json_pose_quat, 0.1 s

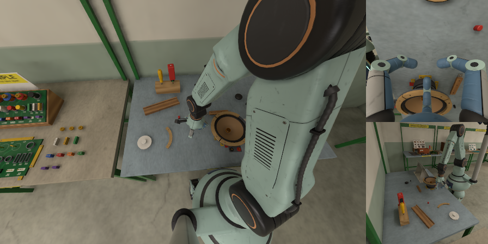R 325 111 124, 1 -1 -100, 89 -47 1, 43, tips 0 -29 133, 26 15 133, -26 15 133. Base. Camera 34 203 751, 48 -5 -87, -10 -99 0
{"arm": {"position": [0.325, 0.111, 0.124], "rotation": [0.004, 0.856, 0.517, 0.001], "gripper": 0.043, "thumb": [0.000, -0.029, 0.133], "index": [0.026, 0.015, 0.133], "middle": [-0.026, 0.015, 0.133]}, "base": [0.000, 0.000, 0.000]}

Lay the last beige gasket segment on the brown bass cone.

{"arm": {"position": [0.324, 0.136, 0.118], "rotation": [-0.002, 0.781, 0.624, 0.000], "index": [0.026, 0.014, 0.133]}}
